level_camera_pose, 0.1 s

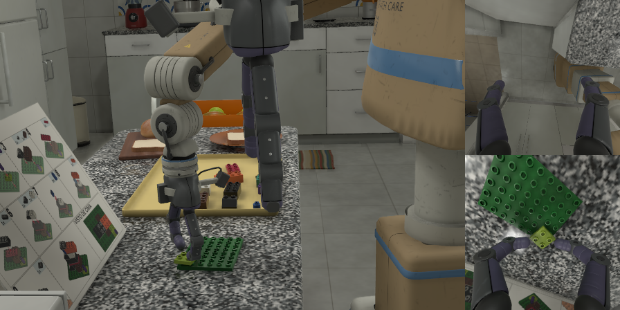R -99 452 1027, 0 100 0, 40 0 -91, 36, tips 0 -27 130, 0 26 131. L 18 150 520, 0 100 0, -6 0 100, 126, tips 0 75 146, 0 -74 147. Base. Camera 473, -1 26 97, 100 4 0
R475613507500600500540500409036t500500500i500500500 L504537380500600500494500600126t500500500i500500500 B500500500

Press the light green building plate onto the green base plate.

R475614507500600500540500409036
